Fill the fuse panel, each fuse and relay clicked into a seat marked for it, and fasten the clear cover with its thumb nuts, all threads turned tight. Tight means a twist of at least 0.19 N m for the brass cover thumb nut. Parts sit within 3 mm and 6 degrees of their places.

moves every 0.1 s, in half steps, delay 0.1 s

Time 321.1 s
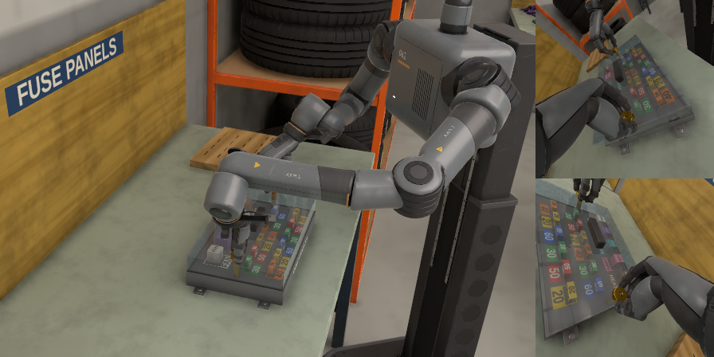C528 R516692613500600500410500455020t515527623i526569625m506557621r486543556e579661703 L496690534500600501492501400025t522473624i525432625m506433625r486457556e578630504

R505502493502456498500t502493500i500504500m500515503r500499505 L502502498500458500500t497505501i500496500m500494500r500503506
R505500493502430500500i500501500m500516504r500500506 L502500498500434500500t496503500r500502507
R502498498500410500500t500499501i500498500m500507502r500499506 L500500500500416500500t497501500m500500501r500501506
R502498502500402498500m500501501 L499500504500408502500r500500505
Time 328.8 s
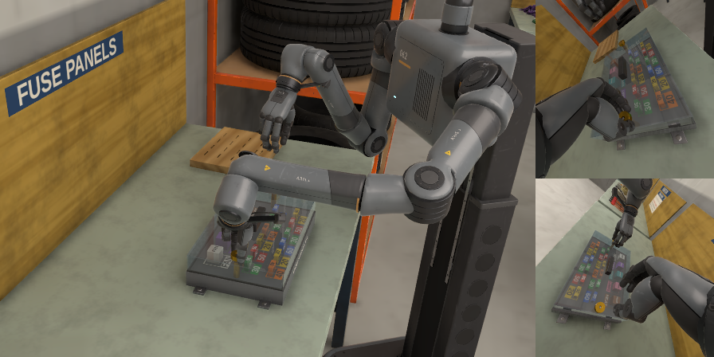C528 R517661612500600500449500414034t517521623i526572624m506572624r487540566e583675662 L497691534500600501507501400019t519470623i525437624m506433625r486457556e582631501

Li500498500m500499500
L498494498t499501499i500498499m500498499
L500492500t499502499i500498499m500498499
L500482500t499506500i501494500m500495499r500501502
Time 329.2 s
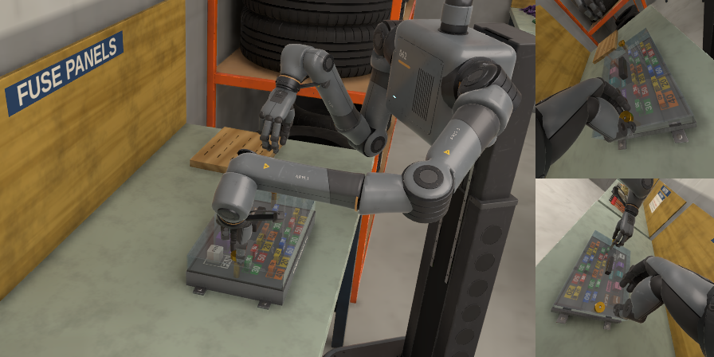C528 R517661612500600500449500414034t517521623i526572624m506572624r487540566e583675662 L497690534500600500506500400025t519473623i525433624m506430625r486457556e581631501

L500470500500498500500t498507501i501493501r500501505
L500454500500492500500t498505501i500496501m500499500r500501505
L499440496500484500500t498501500r500501505e512474478
L495426481500476500500r500501505
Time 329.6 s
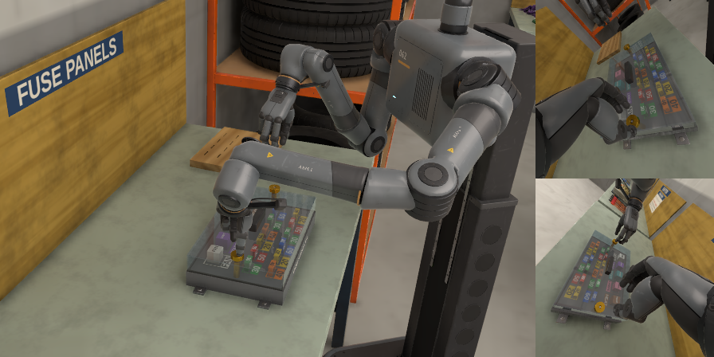C528 R517661613500600500449500414034t517521623i526572624m506572624r487540566e583675662 L496682534500600500510500400036t517479624i526427625m506427624r487458561e582629499

L492420463500468500500r500501504
L486428443500466500500r500501503
L482444430500468500500r500501502
L480460430500472500500
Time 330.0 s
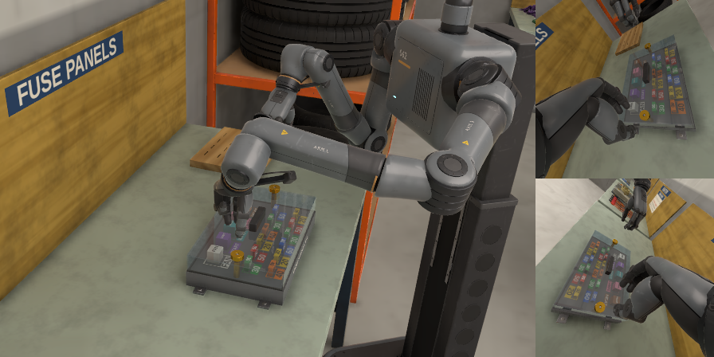C528 R517661612500600500449500414034t517521623i526572624m506572624r487540566e583675662 L494666524500600500533500406034t517478623i526428625m506428624r487460566e587622494

L484472442500478500500
R500500500 L489480459500484500500
L494488477500492500500
L498496488500496500500
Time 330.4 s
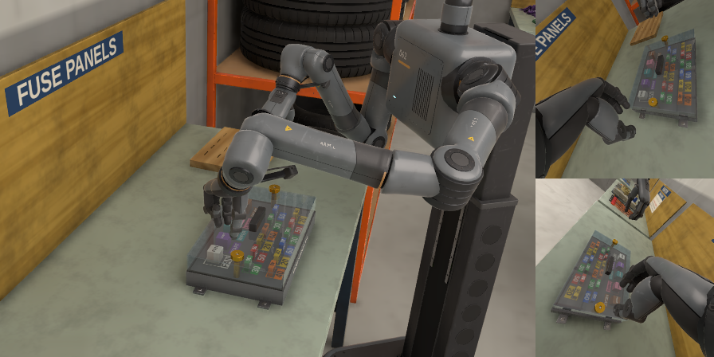C528 R517661612500600500449500414034t517521623i526572624m506572624r487540566e583675662 L491660513500600500546500411034t517478623i526428625m506428624r487460567e588618492

hold
L500500500
hold
hold
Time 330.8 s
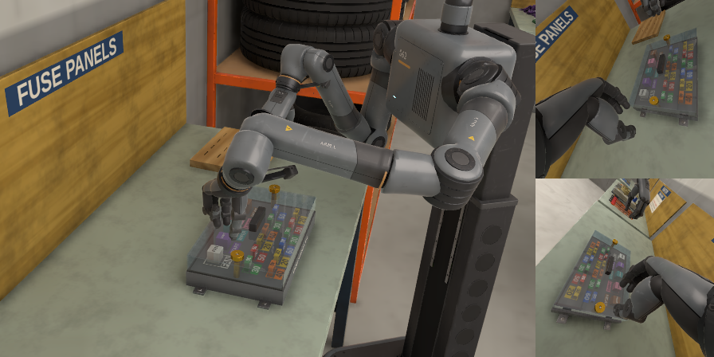C528 R517661612500600500449500414034t517521623i526572624m506572624r487540566e583675662 L491660512500600500548500412034t517478623i526428625m506428624r487460567e588618492

hold
hold
hold
hold
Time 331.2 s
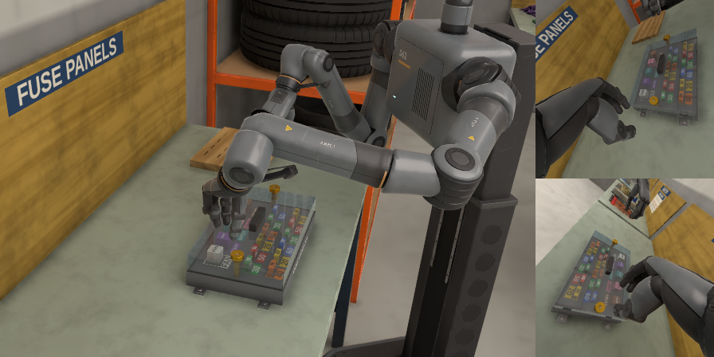C528 R517661612500600500449500414034t517521623i526572624m506572624r487540566e583675662 L491660512500600500548500412034t517478623i526428625m506428624r487460567e588618492

done
